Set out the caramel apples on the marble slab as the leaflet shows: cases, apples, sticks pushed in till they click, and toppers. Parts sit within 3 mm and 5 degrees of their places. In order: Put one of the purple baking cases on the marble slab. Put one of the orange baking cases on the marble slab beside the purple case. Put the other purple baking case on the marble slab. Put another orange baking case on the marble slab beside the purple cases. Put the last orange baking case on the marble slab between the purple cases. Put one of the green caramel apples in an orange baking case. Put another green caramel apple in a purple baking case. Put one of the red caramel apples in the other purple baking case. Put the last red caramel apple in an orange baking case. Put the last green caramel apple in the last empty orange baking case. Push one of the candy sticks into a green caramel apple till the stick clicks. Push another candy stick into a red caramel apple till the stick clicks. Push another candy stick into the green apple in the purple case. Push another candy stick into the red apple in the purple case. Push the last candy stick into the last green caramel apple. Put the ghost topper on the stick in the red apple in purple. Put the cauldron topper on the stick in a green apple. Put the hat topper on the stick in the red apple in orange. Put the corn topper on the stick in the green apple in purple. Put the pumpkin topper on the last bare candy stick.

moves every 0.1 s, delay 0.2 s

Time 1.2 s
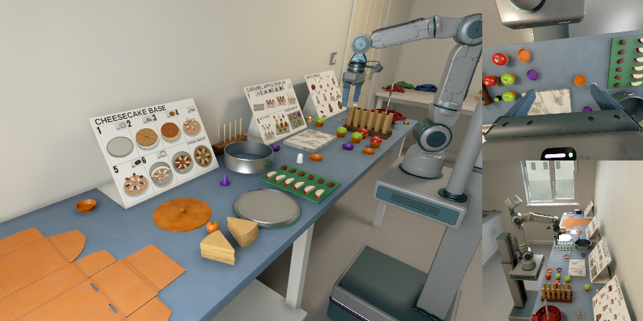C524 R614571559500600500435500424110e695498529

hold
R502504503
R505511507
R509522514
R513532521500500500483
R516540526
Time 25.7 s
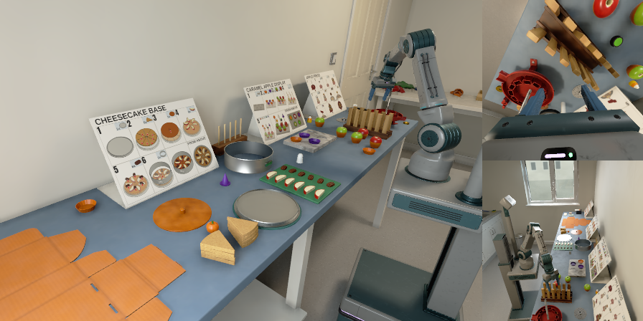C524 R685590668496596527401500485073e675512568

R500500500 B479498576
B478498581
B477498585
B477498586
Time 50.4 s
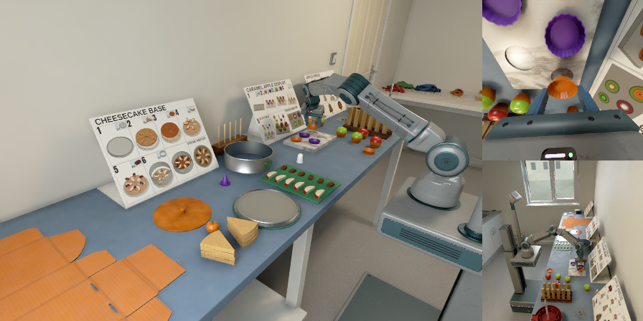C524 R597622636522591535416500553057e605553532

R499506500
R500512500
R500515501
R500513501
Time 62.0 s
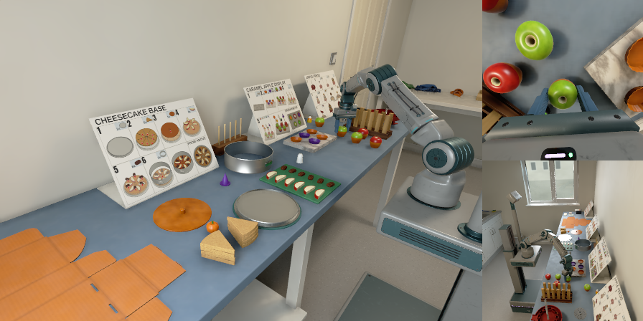C524 R637626636500600500402500478053e638543551

R461482474
R455488470
R455491470
R459495473
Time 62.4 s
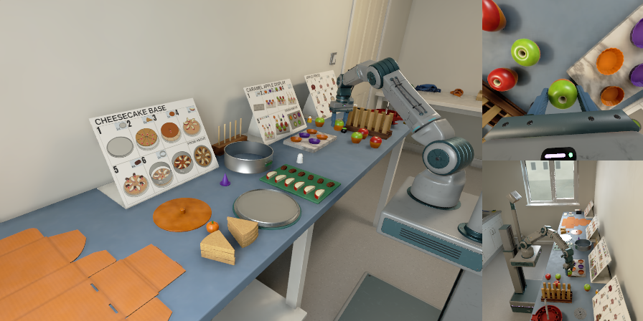C524 R624617627500600500402500478053e632536542

R463498476e482494480
R472502481
R482505487
R492506494
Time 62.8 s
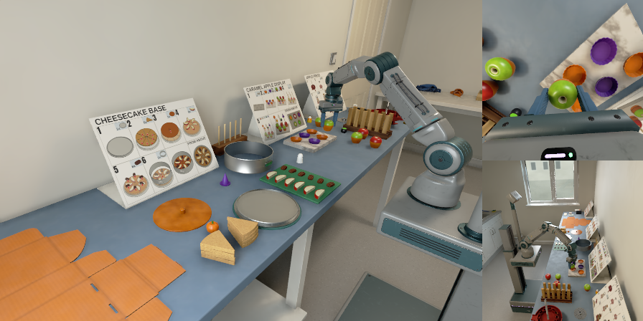C524 R608615616500600500402500478053e625533534

R497505498
hold
hold
hold
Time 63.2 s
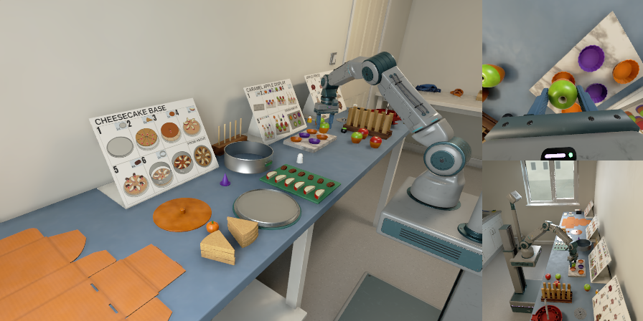C524 R605617614500600500402500478053e623533533

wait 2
R500506499
R500513499
R500517499
R500515499
R500511499
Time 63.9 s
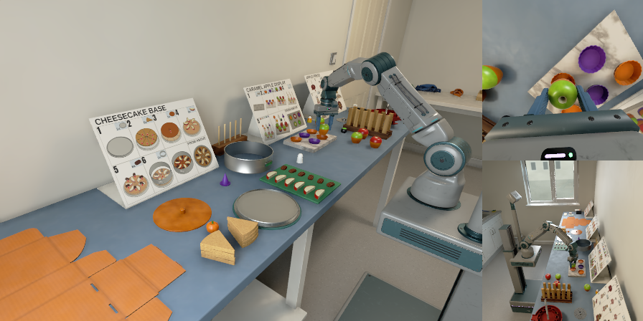C524 R605621614500600499402500478053e623534533

R500507500501500500516
hold
hold
hold
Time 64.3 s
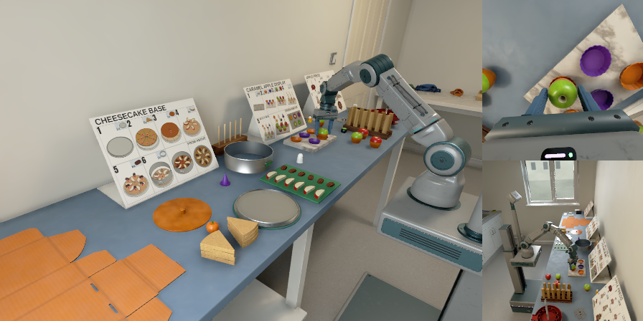C524 R605625614500600500402500478069e622535534

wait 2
R500493500
R501485500
R505475500500501501500
R513471500
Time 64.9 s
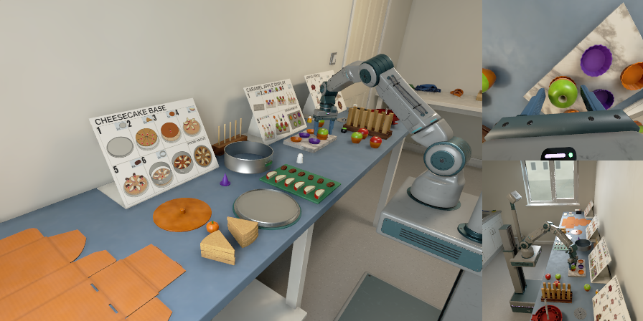C524 R605623614500600500402501478069e623534533

R529478500500502500500
R544489501500503500500
R552497501499503500500
R554499501500503500500
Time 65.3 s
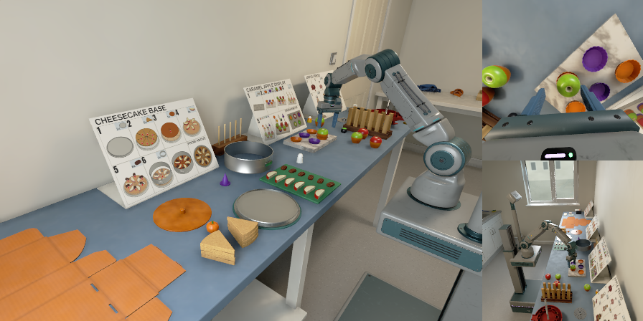C524 R613614614500600501402500480069e628528532

R554500500500503500500
R552500500500503500500
R548500501e515496504
R541502500499502499500
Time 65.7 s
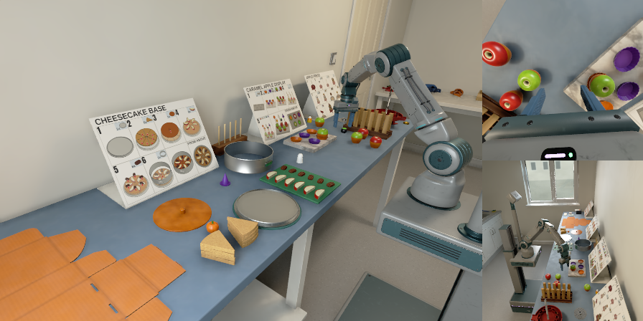C524 R634614614499600500401500484069e637524533

R529506500
R519510500
R508509500500501500500
R503506500
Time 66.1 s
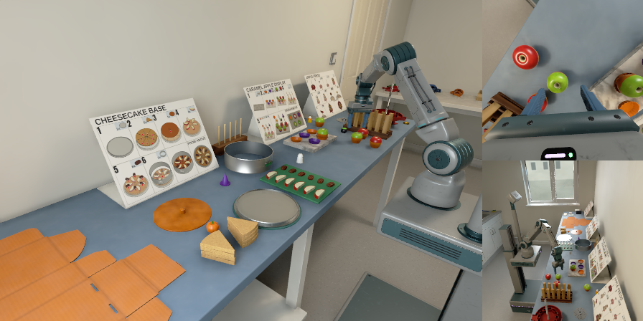C524 R649615615500600500401500486069e641524535

hold
hold
hold
R500506500
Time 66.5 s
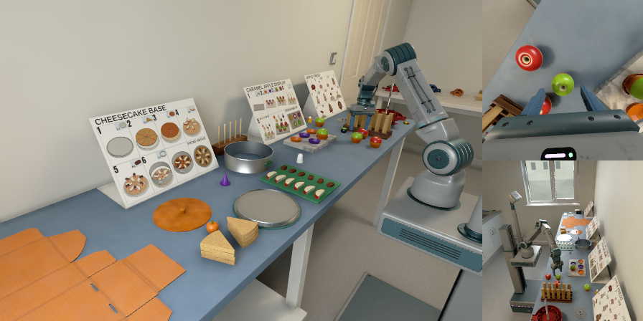C524 R650618615500600500401500487069e641525535

R500513501
R500522501
R500524501
R500522500
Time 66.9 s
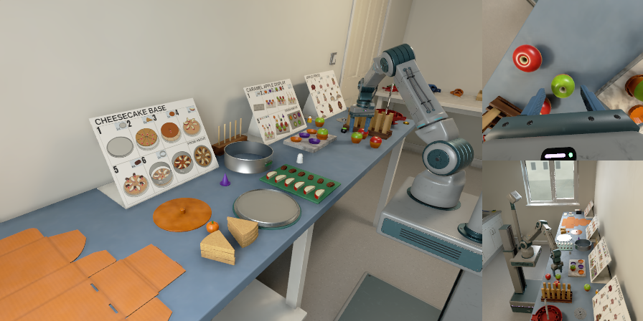C524 R650622615500600500401500487069e641526537

R501515500
R501509500
R500505500501500500460
R500503500501500500460
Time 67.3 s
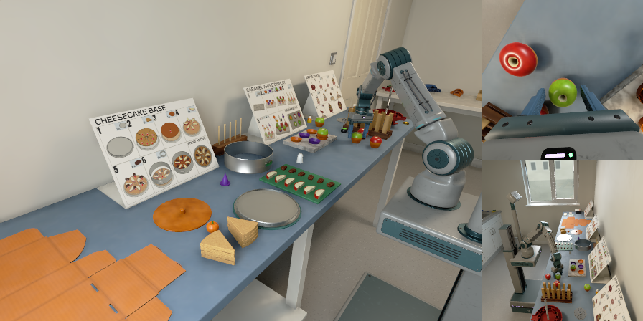C524 R650629615500600500401500487069e640529539

R500501500500500500460
R500501500500500500490
R500501500500500500490
R500501500500500500490
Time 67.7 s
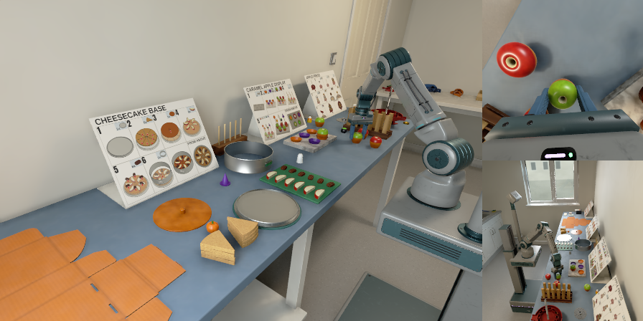C524 R650630615500600500401500487052e640529539

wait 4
R500493500
R500484500
R498471499
R494463498
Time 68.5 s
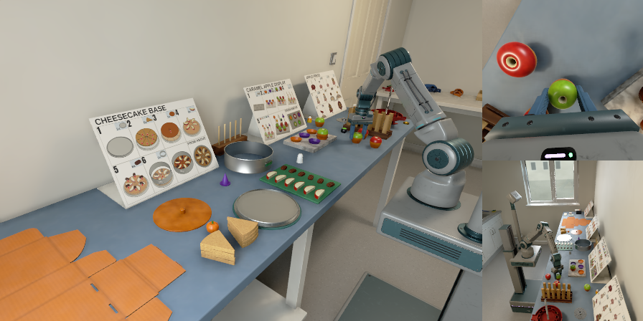C524 R650628615500600500401500487052e640528538

R482459496
R469463492
R458473488
R451483486
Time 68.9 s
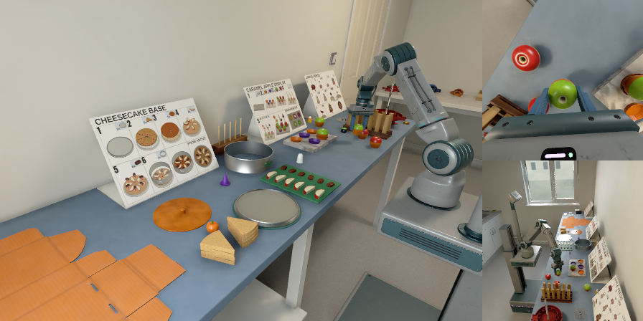C524 R646614614500600500401500487052e640522532

R449493485
R447497485
R447500485e478503487
R447500485
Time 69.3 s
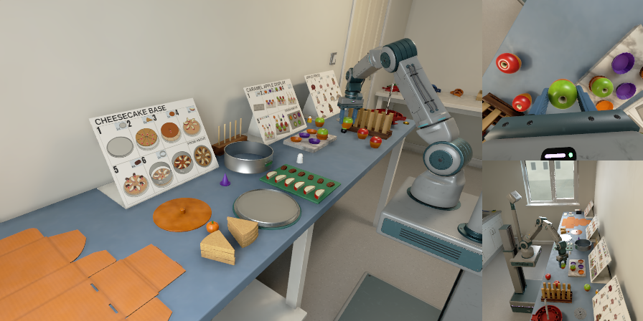C524 R627608608500600500401500487052e633520525

R448503485
R450505485
R454511487
R461515489
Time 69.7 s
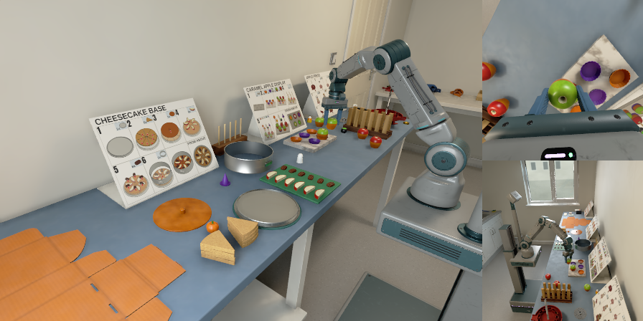C524 R606608602500600500401500487052e625523521

R475518493
R487517496
R495512498
R499507500
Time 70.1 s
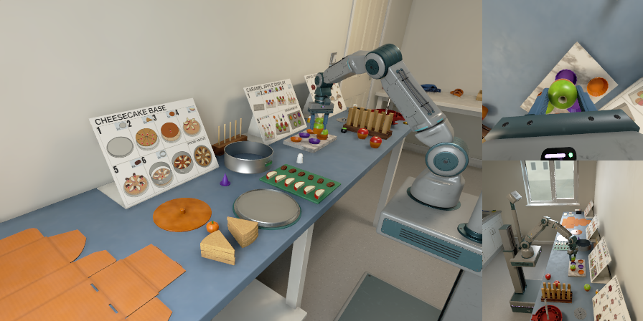C524 R592615597500600500401500487052e619526520

R500502500
hold
hold
hold
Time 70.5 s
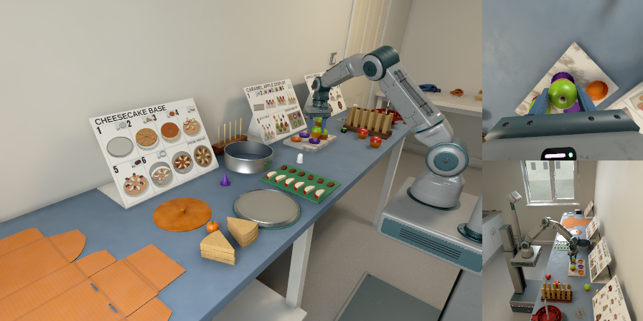C524 R591617597500600500401500487052e619527521

R500507499
R500513499
R499517499
R500515501
R501512500
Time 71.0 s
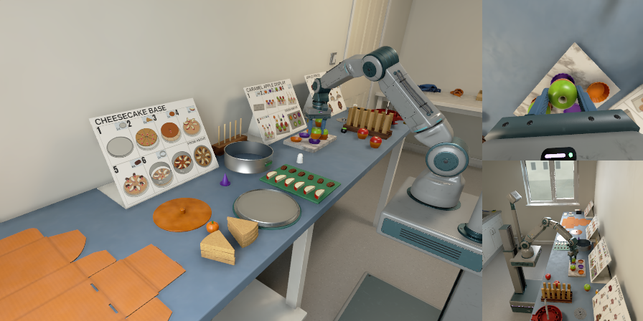C524 R591621597500600500401500487052e618528521

R501509500500500500518
hold
hold
hold
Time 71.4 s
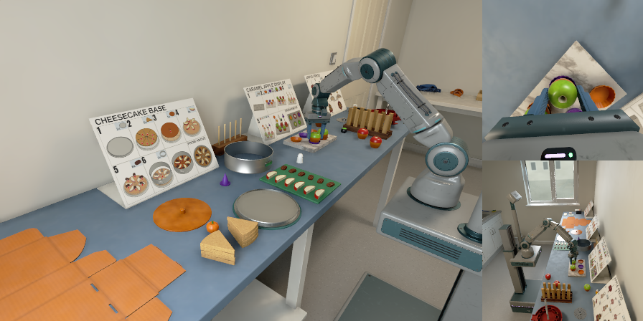C524 R591625597500600500401500487070e617529522

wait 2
R500493500
R500484500
R503472500
R510467500
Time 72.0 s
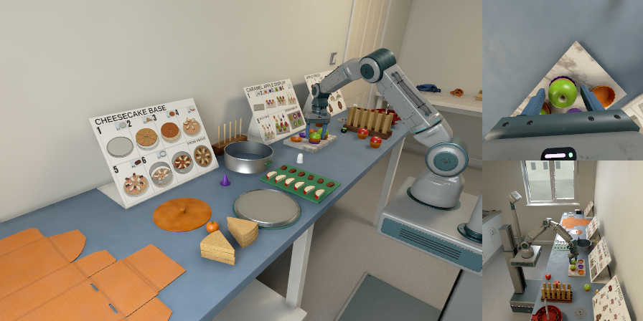C524 R591622597500600500401500487070e618528522

R527473501
R543485502
R553495502e520485497
R555498502e519487499
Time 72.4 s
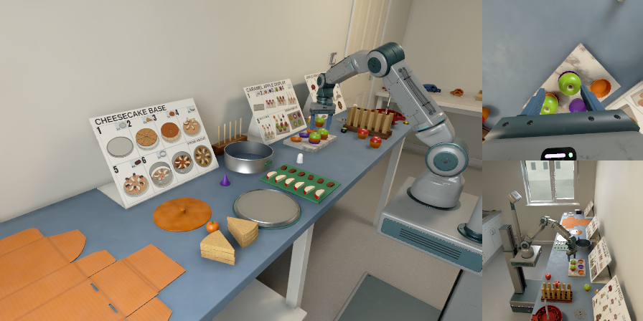C524 R601612597500600500401500487070e624522519

R555500501
R555500501
R555500502
R554499502
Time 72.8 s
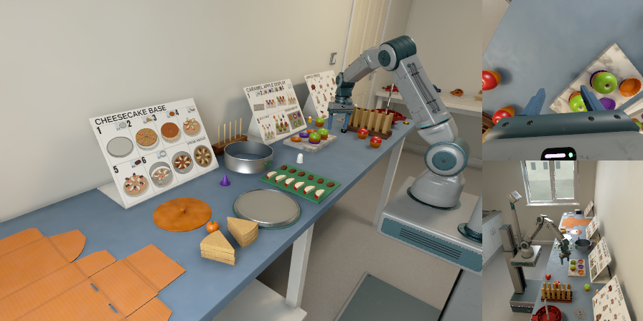C524 R623612598500600500401500487070e632517520

R555499502
R555500501
R555500501
R554500501
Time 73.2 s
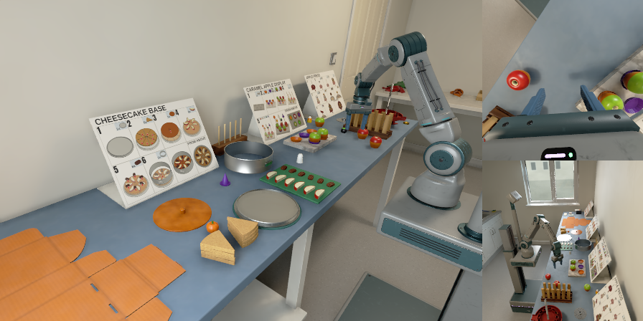C524 R645612600500600500401500487070e641514521

R550502501
R543505501
R529511501
R516514501
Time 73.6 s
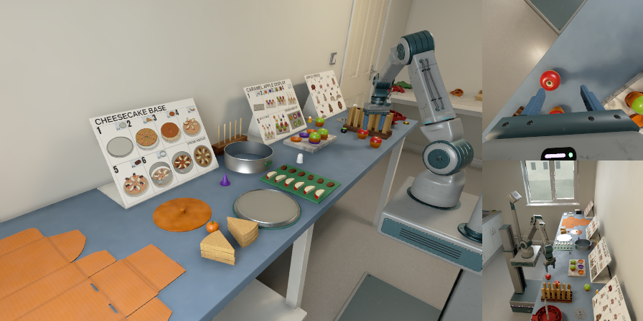C524 R665613600500600500401500487070e649514525

R506512500
R502507500
hold
hold
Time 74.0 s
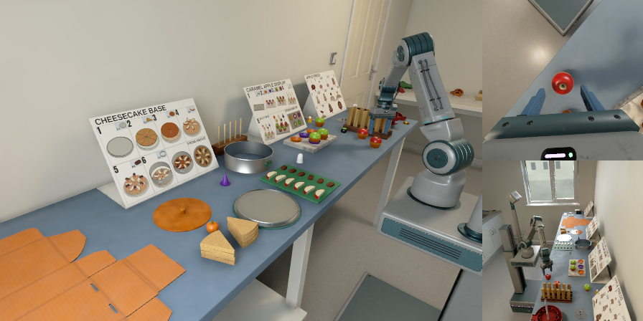C524 R669617601500600500401500487070e650515527

hold
hold
R499506500
R499513500
R499521500
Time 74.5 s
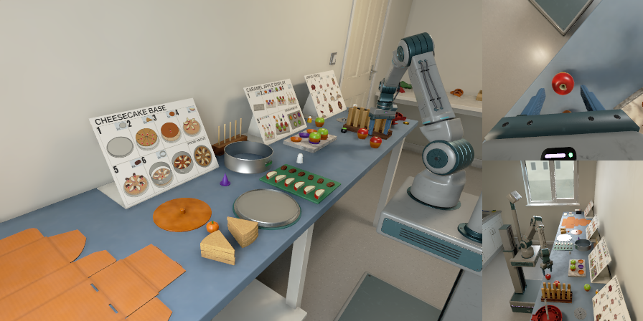C524 R669618601500600500401500487070e650516528

R500524500
R500521500e495509510
R500515500
R500509500
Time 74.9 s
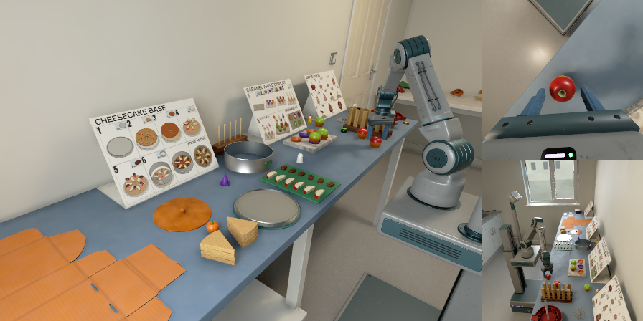C524 R669627601500600500401500487070e648519532

R500505500500500500460
R501503500500499500460
R500502500500499500460
R500502499500500500490
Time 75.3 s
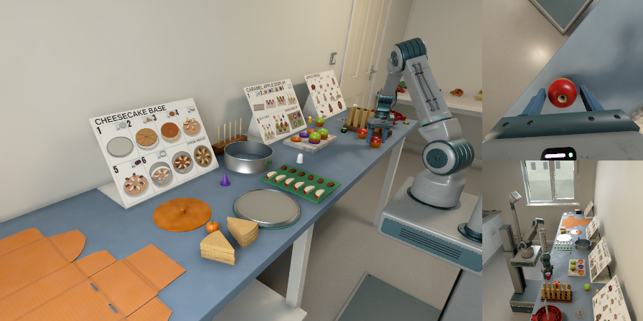C524 R669629601500600500401500487054e648520533

R500502499500500500490
R500502499500500500490
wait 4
R500493500
R499482500
R497467501500499500500
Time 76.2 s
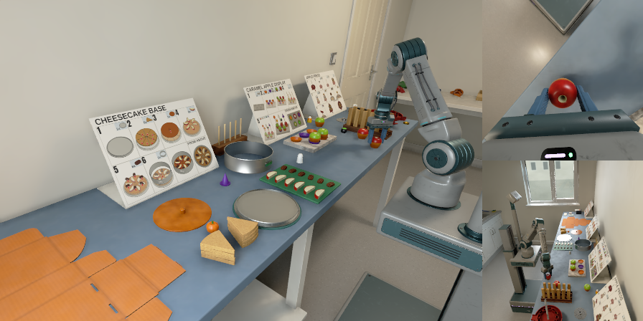C524 R669629601500600500401500486053e648520533

R492458502500498500500
R481457505500496500500
R468461507500496500500
R455472510500496500500
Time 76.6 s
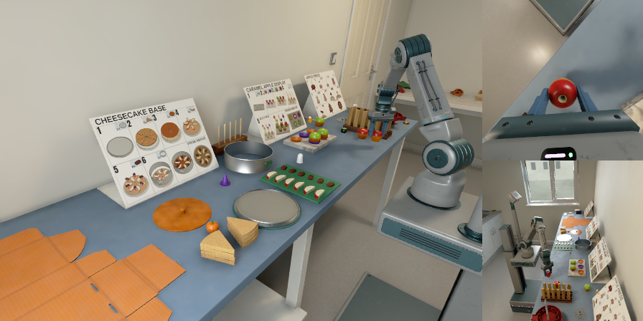C524 R667616601500600500401500484053e649515526

R448483511500496500500
R444494512500495500500
R443498512500495500500
R444500513500496500500
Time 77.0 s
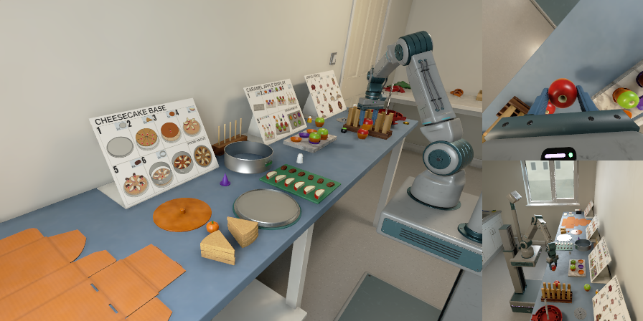C524 R649606605500600500402500479053e643515524

R444501512500496501500
R444501512500496501500e476518508
R444500512500496500500
R444500512500496500500
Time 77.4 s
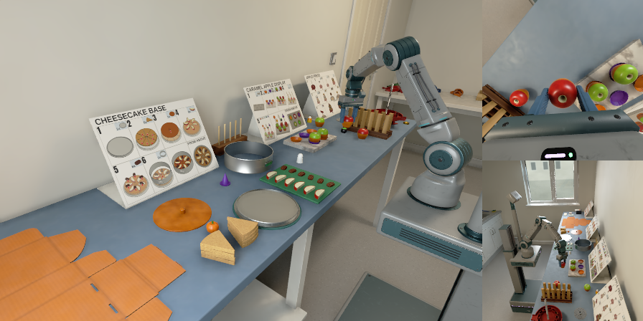C524 R626606609500600500404500473053e634521527

R444501512500496500500
R445503512500496501500
R445506512501495501500
R450514511501496500500
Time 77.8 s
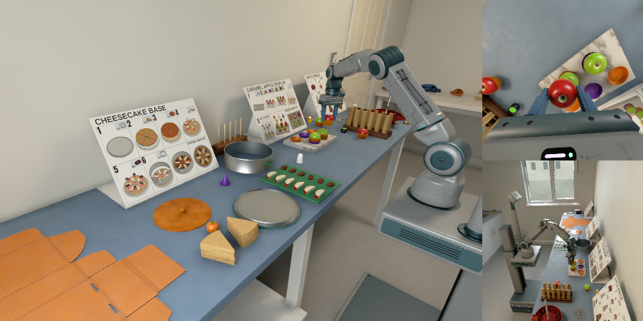C524 R604606614501600500405500468053e624531532

R458520509500496500500
R472523506
R486520504500498501500
R496513501
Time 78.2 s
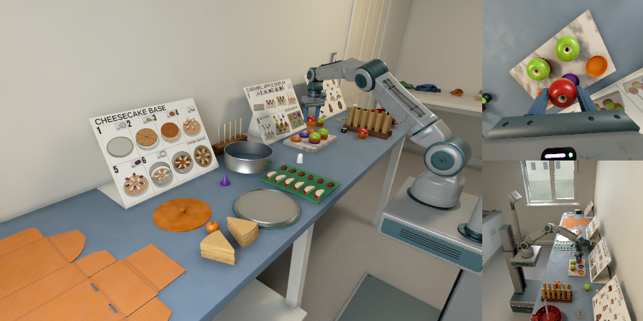C524 R585612617501600500407500462053e618544538

R499507500
R500503500
R500501499
hold
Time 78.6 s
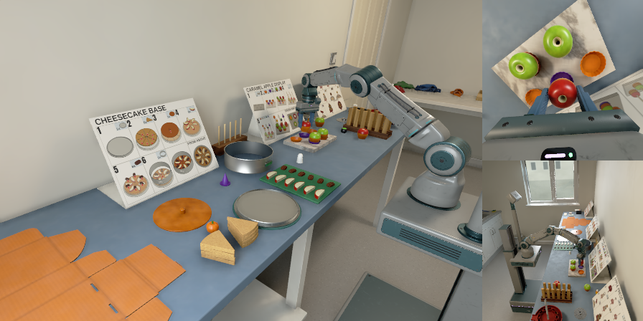C524 R582617618500600500408500461053e617545539

hold
hold
R501506500
R501512500
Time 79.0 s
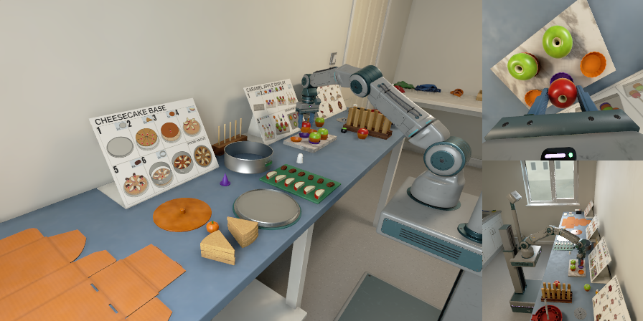C524 R582617618500600500408500461053e617545539

R501517500
R501515500
R501511500
R500507500501500500517
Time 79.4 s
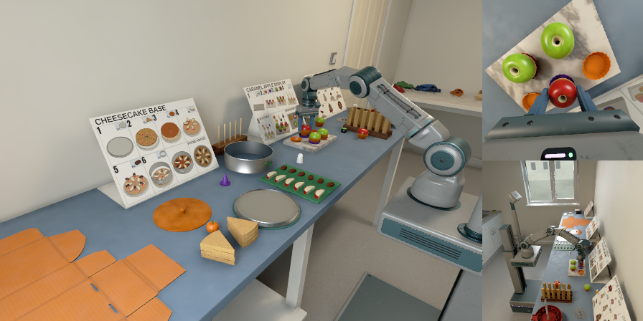C524 R583623618500600500408500461053e616547539

hold
hold
hold
hold
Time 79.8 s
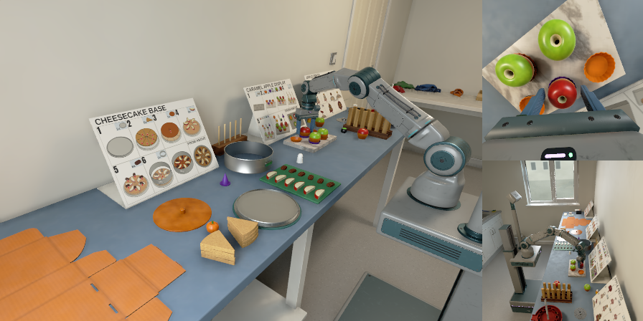C524 R583625618500600500408500461070e616547539

hold
R500492500
R501484500
R507474501500502500500
R517471502500503500500
R533478506500505500500
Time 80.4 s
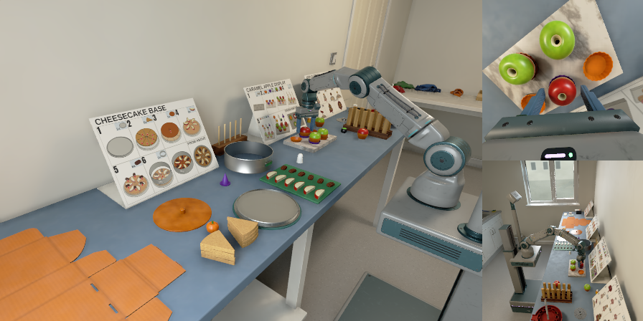C524 R583621618500600501408500461070e617545538

R546490507500506500500e515484499
R554499509499507500500e516487500
R555500509499506500500e518488503
R556499509500506500500
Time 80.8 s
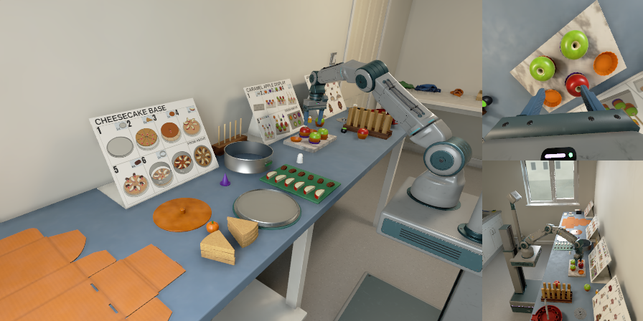C524 R597614620500600501405500468070e623538538

R555500508500506500500
R554500508500507499500
R555500508500507499500
R555499508500507500500
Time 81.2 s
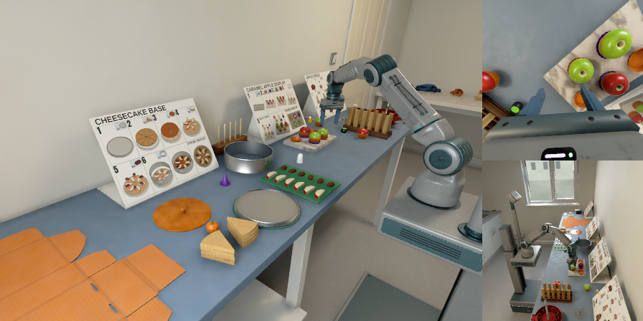C524 R619614624499600500403499476070e631534540

R555499508500506500500
R555499509500506500500
R554501509500506500500
R551501508500506500500
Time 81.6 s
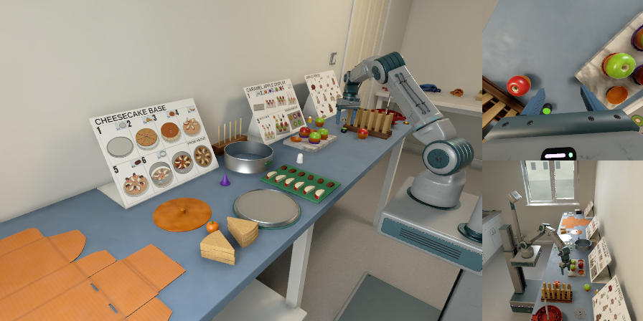C524 R641614628500600500401500485070e640533544

R545502507500505500500
R533505505500504499500
R521509503500503499500
R509509501
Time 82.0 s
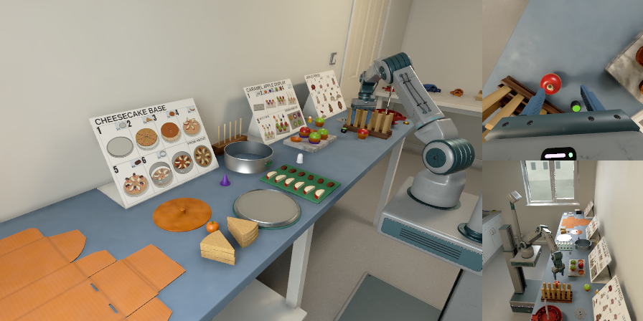C524 R661614631500600500400500493070e648534548

R503506500
R500503500
hold
hold
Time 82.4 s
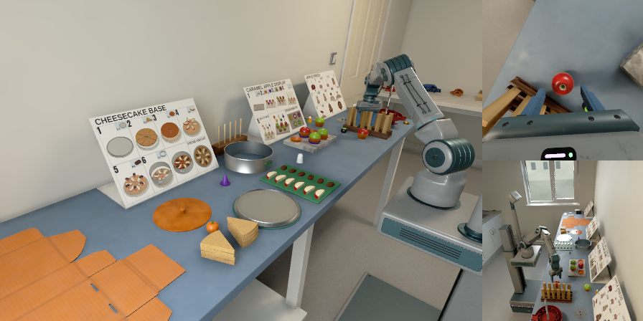C524 R664617632500600500400500495070e649535549

hold
R500506500
R500513501
R500521501
